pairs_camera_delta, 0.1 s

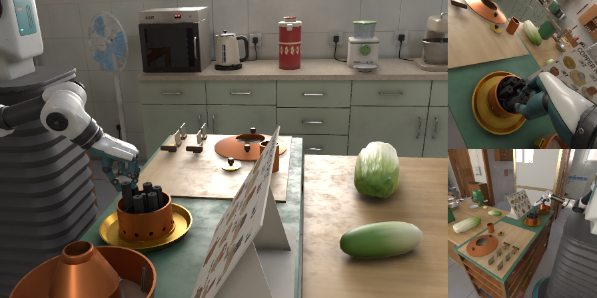R -228 82 1027, 6 93 36, 94 -18 30, 6, tips 16 32 124, 16 62 125, 7 45 63, -11 43 56, -22 42 51. Base. Camera 567, -4 -93 -36

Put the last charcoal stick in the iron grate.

position x=+1 y=+4 z=+1 grip=-6 thumb thumb_x=+4 thumb_y=+31 thumb_z=-14 index index_x=+5 index_y=-30 index_z=-14 middle middle_x=+0 middle_y=+0 middle_z=+0 ring ring_x=+0 ring_y=+0 ring_z=+0 little little_x=+1 little_y=+0 little_z=+0 | base forward=+0 left=+0 turn_left=+0.0
